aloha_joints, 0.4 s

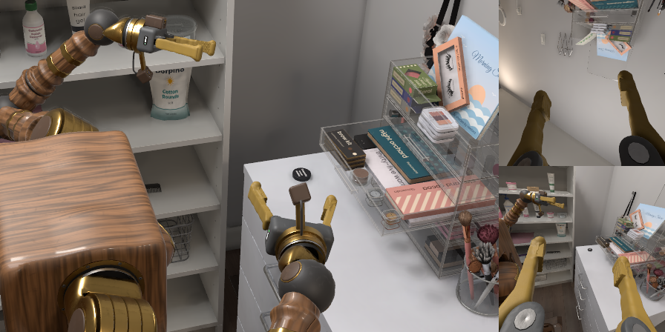R joints 157 82 49 137 -16 -26 142, 332 -137 421, 27 96 -10, 94 -29 -19, 100. L joints 140 121 85 136 116 49 12, 332 372 407, 85 -52 -7, 46 81 -37, 100. Torso joints 374. Camera -57 -1032 1180, 27 76 -58, 95 -30 4
[2.451, 2.119, 1.487, 2.380, 2.027, 0.858, 0.212, 1.00, 2.737, 1.438, 0.859, 2.392, -0.285, -0.462, 2.471, 1.00, 0.374]

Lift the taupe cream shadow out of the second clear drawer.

[2.448, 2.100, 1.476, 2.381, 2.008, 0.863, 0.180, 0.60, 2.706, 1.408, 0.858, 2.394, -0.241, -0.426, 2.410, 0.72, 0.374]
